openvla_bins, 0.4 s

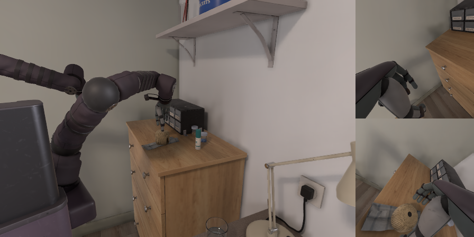R -89 38 1028, 1 97 26, -25 -25 94, 86, tips 15 -9 140, 21 93 141, 4 92 141, -13 93 136, -28 96 121. L -442 -10 1040, 13 95 28, 26 24 -93, 23, tips 15 -15 140, 14 -70 141, 6 -35 80, -9 -32 70, -22 -32 62. Camera 410, 0 -97 -26

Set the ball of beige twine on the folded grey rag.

139 101 78 128 128 128 193 128 128 128 128 128 128 128 128 128 128 128 128 128 128 128 128 128 128 128 128 128 51 128 128 128 128 128 128 128 128 128 128 128 128 128 128 128
